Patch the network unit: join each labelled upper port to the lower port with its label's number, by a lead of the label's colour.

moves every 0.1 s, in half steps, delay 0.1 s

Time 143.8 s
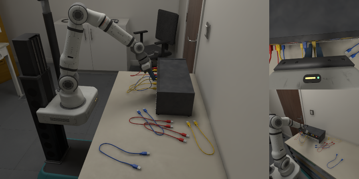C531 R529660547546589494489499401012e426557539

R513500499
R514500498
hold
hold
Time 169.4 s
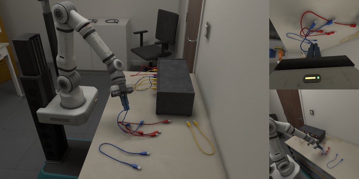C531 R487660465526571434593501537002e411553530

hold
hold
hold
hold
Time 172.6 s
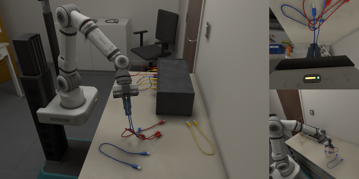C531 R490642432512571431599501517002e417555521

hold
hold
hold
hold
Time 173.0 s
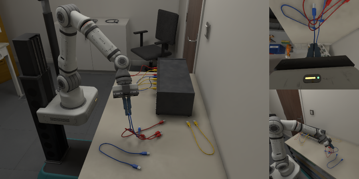C531 R490642432512571431599501517002e417555521

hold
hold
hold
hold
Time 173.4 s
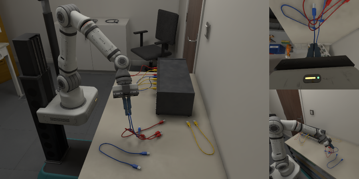C531 R490642432512571431599501517002e417555521

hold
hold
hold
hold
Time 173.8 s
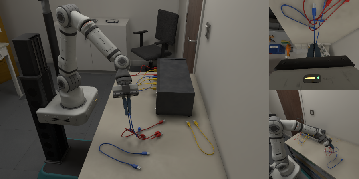C531 R490642432512571431599501517002e417555521

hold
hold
R500498494514504503500
R499496487528506505500
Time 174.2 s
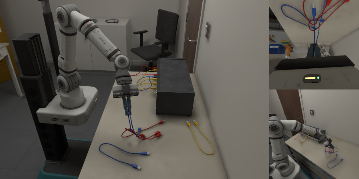C531 R490642432511572432599501517002e417555521

R497496484539506505500
R498496486544508505500
R501494487545508505500
R503496486545506505500
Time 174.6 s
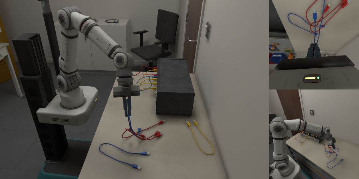C531 R489641428504589455599501511002e421557515

R502494488545506505500
R500494489545506503500
R500494489545506503500
R500494489545506503500
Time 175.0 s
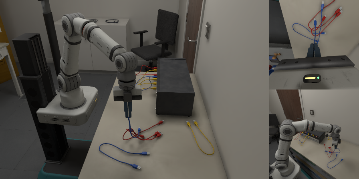C531 R489640426500599487600501506002e427562503

R501494491538506503500
R501496493530504500500
R499496498517502499500
hold
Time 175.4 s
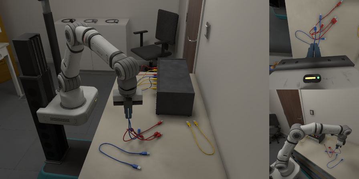C531 R490639424499599513600500503002e433570491

hold
hold
hold
hold
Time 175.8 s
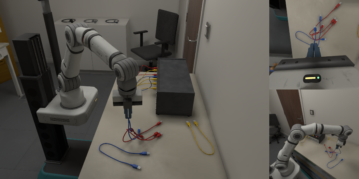C531 R489639424499599513600500503002e433571490

R500500500
R495504513501502502500
R485508537
R477516558502504499500
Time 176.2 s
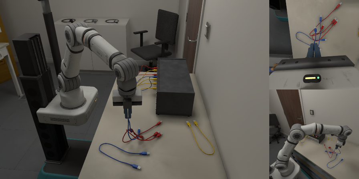C531 R489640426498599514600501502002e433570490

R471530569506508500500
R471548564511510500500
R473564550517510499500
R476574532523510499500
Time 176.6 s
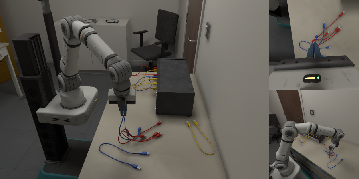C531 R483648440500598519600501496002e428564498

R482582510526510500500
R486584493525510498500
R487582479525510498500
R489578470524508496500
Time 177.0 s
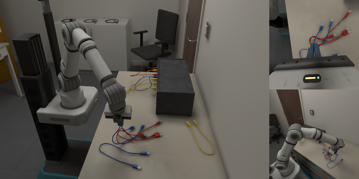C531 R479665441503593537599501489002e430569491

R493576462523506497500
R494566461516506497500
R496552465512504497500
R496532476508502499500
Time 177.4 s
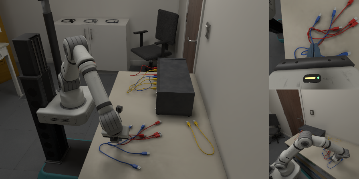C531 R478681433507586550599501484002e433581475

hold
hold
hold
R500500500
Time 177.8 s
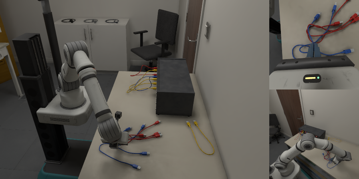C531 R477683431508585552599501484002e434585470

hold
hold
hold
hold
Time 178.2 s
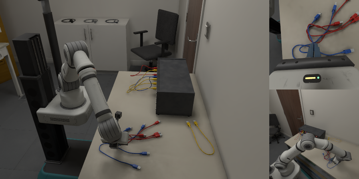C531 R477683431508585552599501484002e434585470

hold
hold
hold
hold
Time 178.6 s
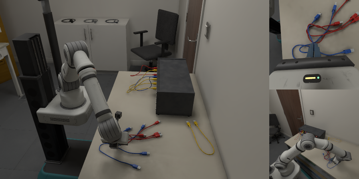C531 R477683431508585552599501484002e434585470

R493490473500502500500
R486482445500504500500
R479492424500506500500
R479502424
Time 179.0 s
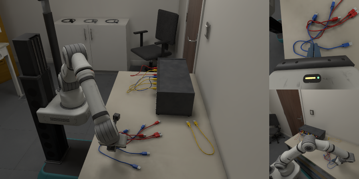C531 R475681424509585552598501482002e433587468

R492490456
R503472486
R494490470497502499500
R478520438500504500500
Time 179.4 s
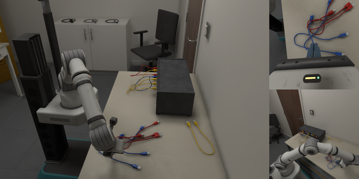C531 R474678415509585552598501481002e432592463

R486510452
R503480481500502500500
R498486468
R480518437
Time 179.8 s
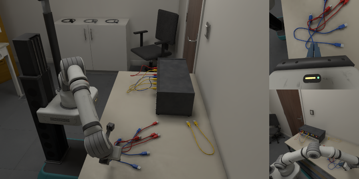C531 R472678406510585551598501479002e431598457

R480524448
R492508482
hold
hold
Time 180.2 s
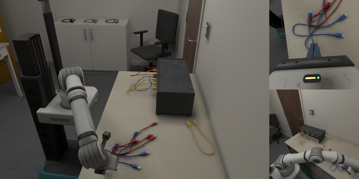C531 R469681398511585552598501478002e430607452

hold
hold
hold
hold
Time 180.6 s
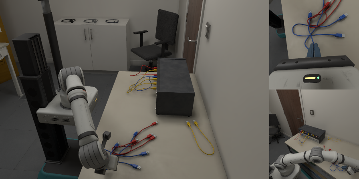C531 R469681398511585552598501478002e431607452

hold
hold
hold
hold
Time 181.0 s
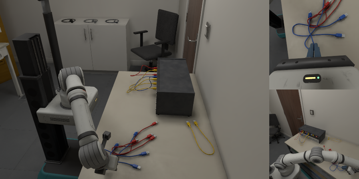C531 R469681398511585552598501478002e431607452

hold
hold
hold
hold
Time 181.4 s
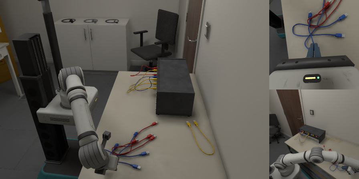C531 R469681398511585552598501478002e431607452

hold
R500502522500496500500
R502504545500492500500
R503504564500488500500
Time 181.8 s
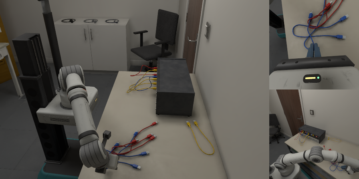C531 R469682401510585552598501480002e431606453

R501508569500486500500
R501510574500486500500
R501508574500486500500
R500508563500488500500
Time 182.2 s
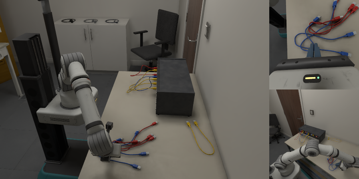C531 R469684416505585553599501490002e432595461

R499506548500490500500
R498504527
hold
hold
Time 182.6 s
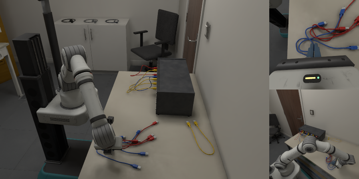C531 R469685425502585553600501496002e433588466

hold
hold
R500498500500500500521
hold
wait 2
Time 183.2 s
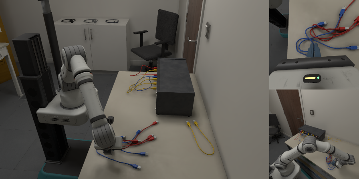C531 R469685425502585553600501496007e433588466

hold
hold
R501486502500502500500
R503460503498506501500
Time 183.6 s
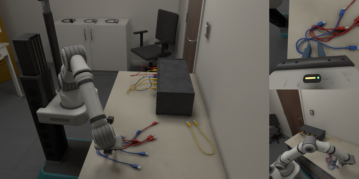C531 R469685425502585553600501496023e433588466

R509440511496518502507
R517436525494538500500
R525438539492554501500
R529438548488562503500
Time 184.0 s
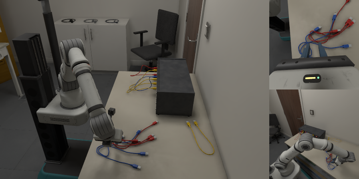C531 R471674427509587549598501481030e429581473

R533442553489564505500
R532448554490564507500
R527458549492558508500
R522470543494548507500
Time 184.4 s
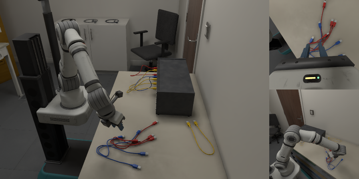C531 R478662438525591533579500439030e423566491

R518486532495538504500
R511502521497526503500
R507508512499516503500
R503506503500506500500
